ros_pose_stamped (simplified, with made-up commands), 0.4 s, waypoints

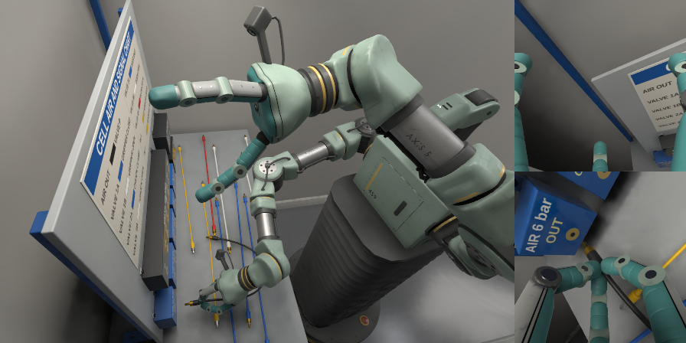R 673 42 931, 74 -11 -66, -66 10 -75, 2, tips 0 -7 144, 10 4 146, -9 3 146. L 655 42 1535, 98 0 -17, 0 -100 0, 142, tips 0 82 147, 71 -41 147, -71 -41 147. Base. Camera 673 287 1732, -29 -61 -74, -93 35 8
right_pose: {position: {x: 0.6734, y: 0.0424, z: 0.9306}, orientation: {x: -0.596, y: 0.691, z: -0.309, w: 0.268}}
right_gripper: {position: 0.0023}
right_thumb: {thumb_x: 0.0000, thumb_y: -0.0072, thumb_z: 0.1444}
right_index: {index_x: 0.0099, index_y: 0.0038, index_z: 0.1458}
right_middle: {middle_x: -0.0090, middle_y: 0.0034, middle_z: 0.1460}
left_pose: {position: {x: 0.6554, y: 0.0418, z: 1.5351}, orientation: {x: -0.766, y: 0.001, z: -0.643, w: 0.001}}
left_gripper: {position: 0.1421}
left_thumb: {thumb_x: 0.0000, thumb_y: 0.0820, thumb_z: 0.1466}
left_index: {index_x: 0.0711, index_y: -0.0410, index_z: 0.1465}
left_middle: {middle_x: -0.0711, middle_y: -0.0410, middle_z: 0.1465}
base: {forward: 0.0000, left: 0.0000, turn_left: 0.000}

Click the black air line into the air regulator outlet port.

right_pose: {position: {x: 0.6747, y: 0.0418, z: 0.9299}, orientation: {x: -0.596, y: 0.691, z: -0.309, w: 0.269}}
right_gripper: {position: 0.0000}
right_thumb: {thumb_x: 0.0000, thumb_y: -0.0053, thumb_z: 0.1435}
right_index: {index_x: 0.0027, index_y: 0.0016, index_z: 0.1425}
right_middle: {middle_x: -0.0017, middle_y: 0.0014, middle_z: 0.1426}
left_pose: {position: {x: 0.6555, y: 0.0418, z: 1.5351}, orientation: {x: -0.766, y: 0.001, z: -0.643, w: 0.002}}
base: {forward: 0.0000, left: 0.0001, turn_left: 0.000}
